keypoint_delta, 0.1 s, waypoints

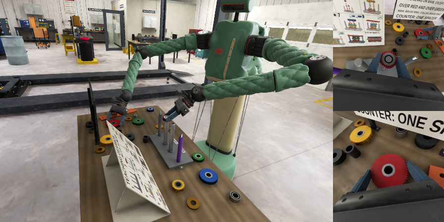R -326 620 1067, -27 67 -69, -93 0 36, 98. L 33 448 857, -74 67 -9, -12 0 99, 42. Base. Camera 1395, 3 43 90, 100 -6 0

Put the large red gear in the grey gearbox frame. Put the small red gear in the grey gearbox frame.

R500500500488500504512500496 L500513500503502489499502514 B500500500
